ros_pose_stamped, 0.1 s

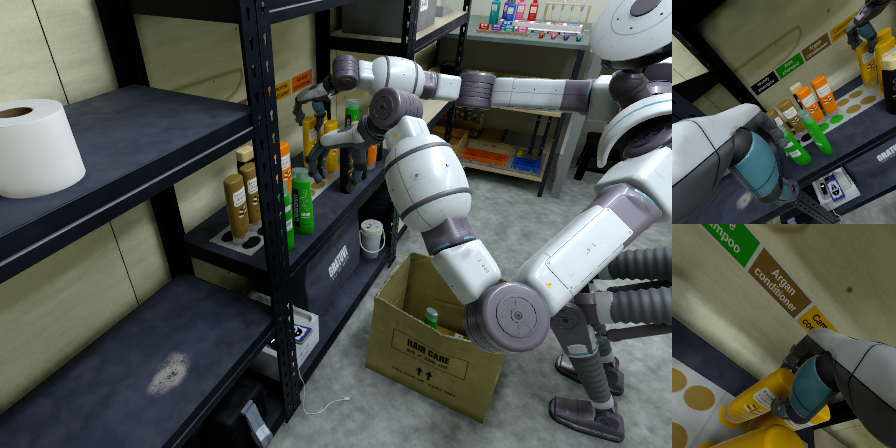R 1117 -64 782, 17 -21 -96, 99 -1 17, 40, tips 22 26 153, 30 88 155, 6 86 154. L 782 379 845, 15 0 -99, -99 1 -15, 60, tips 21 -17 153, 30 -98 154, 6 -98 154. Base. Camera 350 1212 1339, 38 -74 -55, -89 -46 0
right_pose: {position: {x: 1.1166, y: -0.0644, z: 0.7822}, orientation: {x: 0.709, y: 0.692, z: -0.014, w: 0.135}}
right_gripper: {position: 0.0402}
right_thumb: {thumb_x: 0.0216, thumb_y: 0.0264, thumb_z: 0.1532}
right_index: {index_x: 0.0301, index_y: 0.0877, index_z: 0.1548}
right_middle: {middle_x: 0.0056, middle_y: 0.0865, middle_z: 0.1544}
left_pose: {position: {x: 0.7815, y: 0.3792, z: 0.8450}, orientation: {x: -0.702, y: 0.708, z: -0.055, w: 0.053}}
left_gripper: {position: 0.0603}
left_thumb: {thumb_x: 0.0211, thumb_y: -0.0175, thumb_z: 0.1530}
left_index: {index_x: 0.0297, index_y: -0.0981, index_z: 0.1545}
left_middle: {middle_x: 0.0059, middle_y: -0.0982, middle_z: 0.1542}
base: {forward: 0.0000, left: 0.0000, turn_left: 0.000}

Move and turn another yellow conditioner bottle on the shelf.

right_pose: {position: {x: 1.1166, y: -0.0644, z: 0.7818}, orientation: {x: 0.709, y: 0.692, z: -0.014, w: 0.135}}
right_gripper: {position: 0.0476}
right_thumb: {thumb_x: 0.0217, thumb_y: 0.0237, thumb_z: 0.1532}
right_index: {index_x: 0.0301, index_y: 0.0922, index_z: 0.1548}
right_middle: {middle_x: 0.0056, middle_y: 0.0913, middle_z: 0.1544}
left_pose: {position: {x: 0.7816, y: 0.3792, z: 0.8451}, orientation: {x: -0.702, y: 0.708, z: -0.056, w: 0.053}}
left_gripper: {position: 0.0604}
left_thumb: {thumb_x: 0.0210, thumb_y: -0.0174, thumb_z: 0.1529}
left_middle: {middle_x: 0.0059, middle_y: -0.0982, middle_z: 0.1540}
